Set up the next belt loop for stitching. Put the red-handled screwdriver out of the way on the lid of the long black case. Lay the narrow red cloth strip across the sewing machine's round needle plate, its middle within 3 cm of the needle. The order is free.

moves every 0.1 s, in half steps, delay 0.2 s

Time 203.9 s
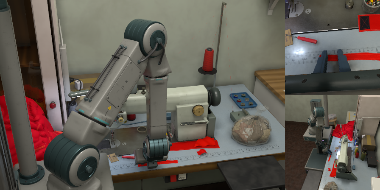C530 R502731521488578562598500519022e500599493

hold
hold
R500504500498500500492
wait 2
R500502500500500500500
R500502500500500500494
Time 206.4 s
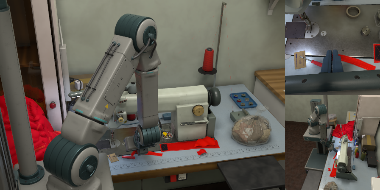C530 R489727539478573565595500532002e493597497

R495500505
hold
hold
hold
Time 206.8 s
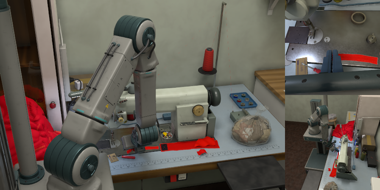C530 R488727540477572565594500533002e492597498

hold
hold
R482502504502496500500
R463506508502494500500
R447508510502494502500
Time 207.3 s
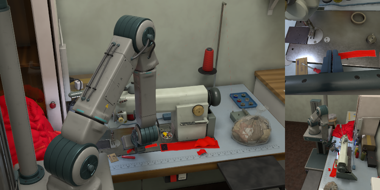C530 R487727541476572566594500534002e492598498

R439508509504492501500
R436508506504492501500
R437506504e469510525
R441504503500498502500e464506524
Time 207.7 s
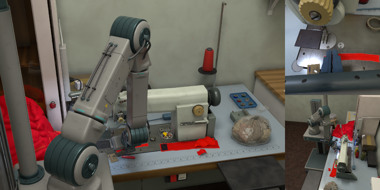C530 R474729543472570566592499539002e488600503

R446502504
R457502509
R465502518
R474502522
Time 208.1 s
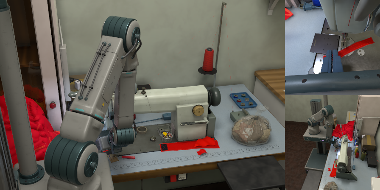C530 R462730545471570566592500540002e480601508

R484502522
R492500512
R497500503500500500520
R500500500
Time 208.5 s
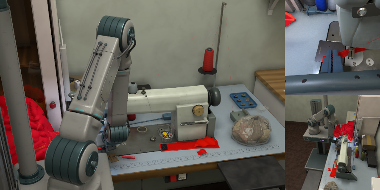C530 R459730548471570566592500540002e477601509

hold
hold
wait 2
R507490486
R518480471500498500507
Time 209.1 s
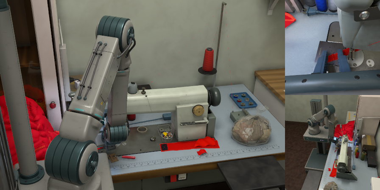C530 R459730548471570566592500540022e477601509

R534476460500492498500
R546478459497484497500
R545484463495470495500e536478457
R538490469494456493503e533484464
